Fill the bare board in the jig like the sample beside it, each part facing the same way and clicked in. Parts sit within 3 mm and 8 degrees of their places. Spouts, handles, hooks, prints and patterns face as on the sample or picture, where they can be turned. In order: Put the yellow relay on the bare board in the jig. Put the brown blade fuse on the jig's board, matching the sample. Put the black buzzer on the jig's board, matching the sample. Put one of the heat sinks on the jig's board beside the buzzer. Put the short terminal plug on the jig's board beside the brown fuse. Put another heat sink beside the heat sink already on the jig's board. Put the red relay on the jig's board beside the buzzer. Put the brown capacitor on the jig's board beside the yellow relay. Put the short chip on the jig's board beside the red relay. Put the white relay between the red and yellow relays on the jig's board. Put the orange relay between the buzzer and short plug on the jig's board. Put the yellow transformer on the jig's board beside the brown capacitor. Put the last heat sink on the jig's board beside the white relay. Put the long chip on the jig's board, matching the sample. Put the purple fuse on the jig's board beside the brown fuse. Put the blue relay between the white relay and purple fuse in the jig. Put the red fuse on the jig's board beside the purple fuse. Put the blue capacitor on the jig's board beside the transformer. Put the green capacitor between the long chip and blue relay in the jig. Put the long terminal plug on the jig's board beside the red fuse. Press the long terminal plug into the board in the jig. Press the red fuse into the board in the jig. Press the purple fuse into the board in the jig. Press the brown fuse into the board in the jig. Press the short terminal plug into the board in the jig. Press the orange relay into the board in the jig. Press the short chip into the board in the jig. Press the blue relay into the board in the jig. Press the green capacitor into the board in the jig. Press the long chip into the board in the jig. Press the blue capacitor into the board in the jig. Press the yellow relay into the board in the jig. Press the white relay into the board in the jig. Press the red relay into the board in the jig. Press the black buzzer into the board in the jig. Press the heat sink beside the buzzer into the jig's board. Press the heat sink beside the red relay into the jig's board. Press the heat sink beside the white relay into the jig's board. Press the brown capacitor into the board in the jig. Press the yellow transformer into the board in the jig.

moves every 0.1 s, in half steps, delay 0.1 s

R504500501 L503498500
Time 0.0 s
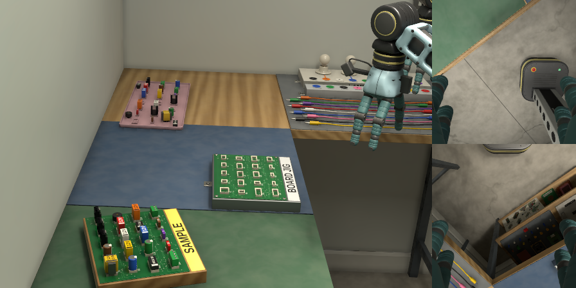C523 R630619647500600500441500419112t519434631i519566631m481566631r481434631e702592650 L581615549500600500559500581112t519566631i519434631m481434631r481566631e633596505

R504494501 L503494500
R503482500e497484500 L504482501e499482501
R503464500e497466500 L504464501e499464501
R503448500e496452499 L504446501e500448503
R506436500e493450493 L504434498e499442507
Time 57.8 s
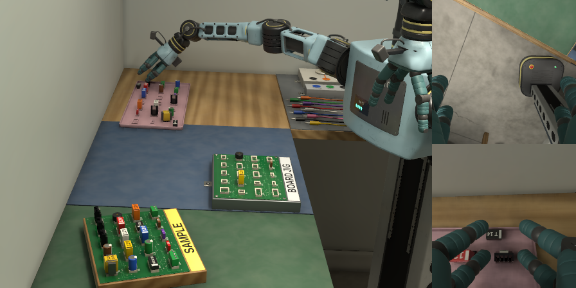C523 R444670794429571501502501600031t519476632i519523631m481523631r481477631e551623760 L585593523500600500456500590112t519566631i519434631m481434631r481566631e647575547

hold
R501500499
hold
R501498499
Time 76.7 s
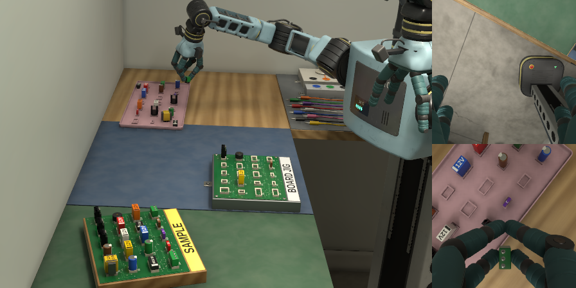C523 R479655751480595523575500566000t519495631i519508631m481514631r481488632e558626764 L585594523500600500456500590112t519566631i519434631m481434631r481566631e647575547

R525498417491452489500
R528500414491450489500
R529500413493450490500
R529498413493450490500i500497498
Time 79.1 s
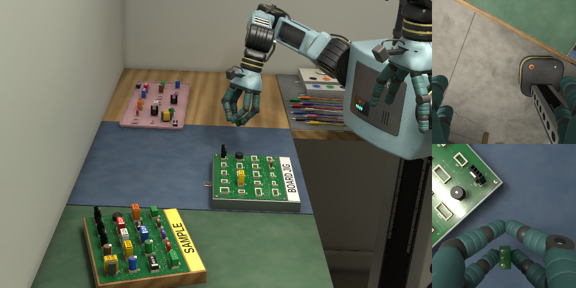C523 R518655661477594475424499565000t519495631i519508631m481514631r481488632e541609750 L585594522500600500456500590112t519566631i519434631m481434631r481566631e647575547

R561502423489450503500
R562504424490450502500
R564508425492450500500e470474447
R560510430494452500500
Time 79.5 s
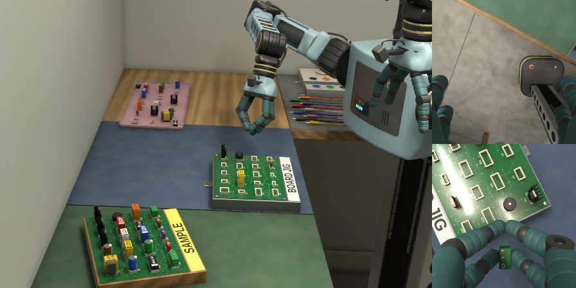C523 R530656645485592463407499536000t519495631i519508631m481514631r481488632e535604741 L585594522500600500456500590112t519566631i519434631m481434631r481566631e648575547

R554510438496458499500
R541508456496468499500
R525506476
R511502491
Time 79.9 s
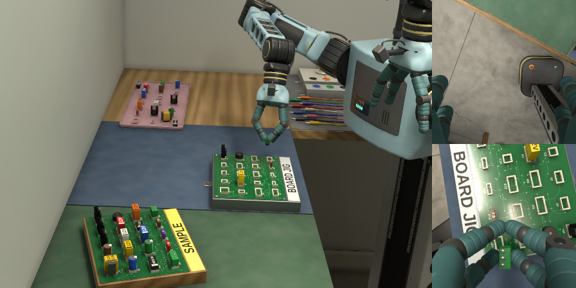C523 R538657635494591459401500514000t519495631i519508631m481514631r481488632e531601733 L585594522500600500456500590112t519566631i519434631m481434631r481566631e648575547

hold
R501500501500498500500
R501500501
hold
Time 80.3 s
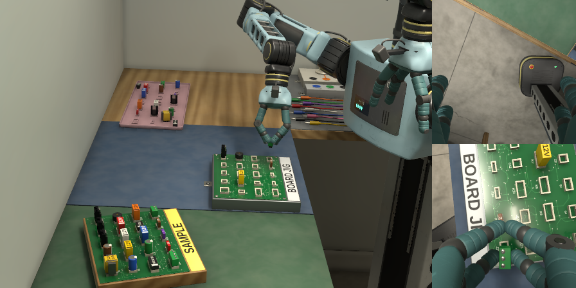C523 R539658634495591458401500512000t519495631i519508631m481514631r481488632e531601733 L585594522500600500456500590112t519566631i519434631m481434631r481566631e648575547

R501500501500498500500
R503502503500490500500
R504506504500482500500
R504520504500480500500
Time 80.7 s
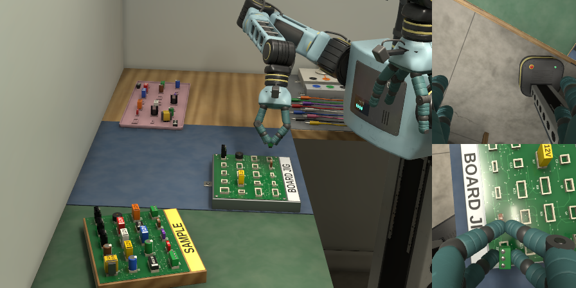C523 R539658634496591458400500509000t519495631i519508631m481514631r481488632e531602733 L585594522500600500456500590112t519566631i519434631m481434631r481566631e648575547

R503534503500484500500
R501542501500490500500
R501542501
R503532503i500497499
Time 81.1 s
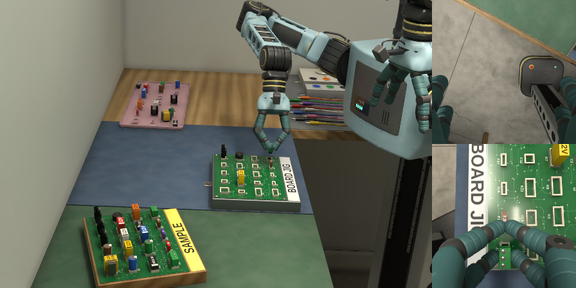C523 R539664635500591458400500500000t519495631i519508631m481514631r481488632e530605733 L585594522500600500456500590112t519566631i519434631m481434631r481566631e648575547

R503520503
R502512504i500497498
R500508503
R501504501
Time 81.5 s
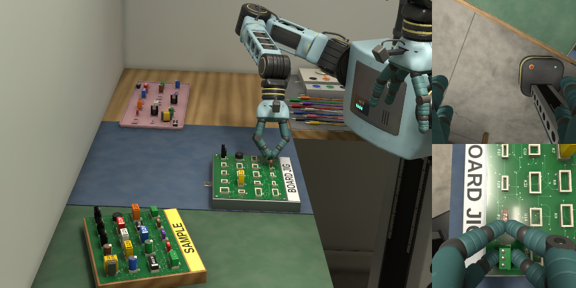C523 R540667635500591458400500499000t519495631i519508630m481514631r481488632e529606733 L585594522500600500456500590112t519566631i519434631m481434631r481566631e648575547

Ri500497499
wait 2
Rt500500499i500498499m500495498r500505498
Rt500494500i500503500m500499499r500500499
Rt500488501i500509501m500503500r500495500
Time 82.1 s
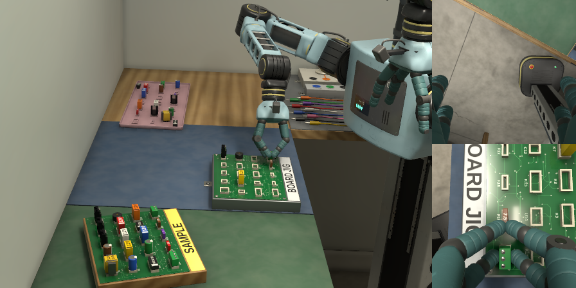C523 R540668635500591458400500499000t519494630i519508630m481514631r481488632e529606733 L585594522500600500456500590112t519566631i519434631m481434631r481566631e648575547

Rt500487501i500511501m500505500r500493500
Rt500492500m500505500
Ri500503500m500503500
Ri500501500m500501500
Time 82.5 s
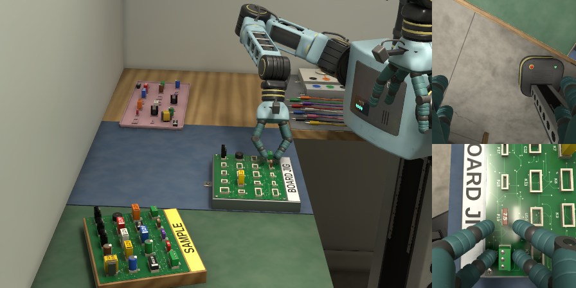C523 R540668635500591458400500499021t519482631i519518631m481518631r481482631e529606733 L585594522500600500456500590112t519566631i519434631m481434631r481566631e648575547

hold
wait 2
R501488501e503490500
R501470501e506484503
R491454519500506500500
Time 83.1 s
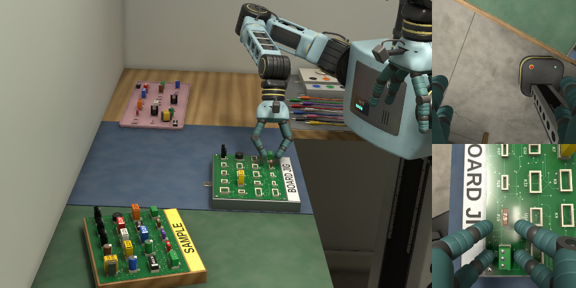C523 R540666635500591458400500499021t519481631i519519631m481519631r481481631e530605733 L585594522500600500456500590112t519566631i519434631m481434631r481566631e648575547

R472446548500518500500
R453450577503530500500
R439464599507540498500
R432478609511544497500
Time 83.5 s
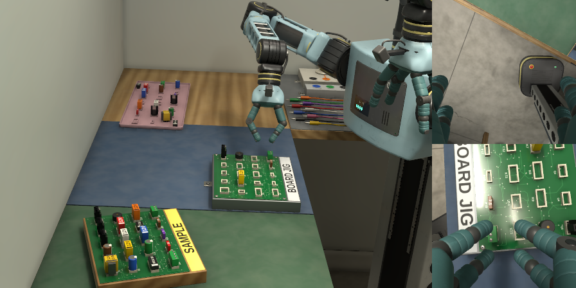C523 R534658643496591459401500511021t519481631i519519631m481519631r481481631e534606740 L585594522500600500456500590112t519566631i519434631m481434631r481566631e648575547

R429490612517544497500
R428496610520544494500
R428496610520544494500
R429498612518546492500
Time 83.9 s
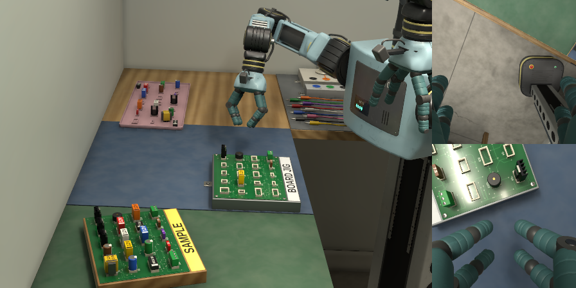C523 R520656664489595470408501539021t519481631i519519631m481519631r481481631e545614754 L585594522500600500456500590112t519566631i519434631m481434631r481566631e647575547

R430498615518546492500
R428498616515546492500
R427498618511546494500
R428500619506546497500
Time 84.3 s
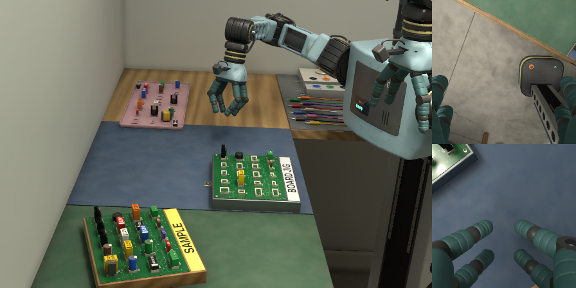C523 R507656684487597481422502562021t519481631i519519631m481519631r481481631e551619759 L585594523500600500456500590112t519566631i519434631m481434631r481566631e648575547

R430500620501546501500
R431500622499546507500e542536522 Le496500499
R433502620495546512500
R435502617494546516500
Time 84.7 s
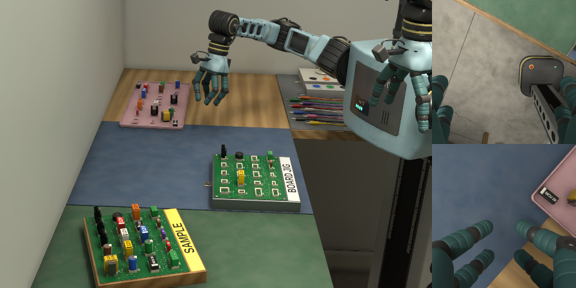C523 R494656704480597484441502581022t519481631i519519631m481519631r481481631e558625764 L585594523500600500456500590112t519566631i519434631m481434631r481566631e647575547

R437502616491544519500
R439502616492544520500
R441504614494544521500e533534509
R442510613495544523500e531530507
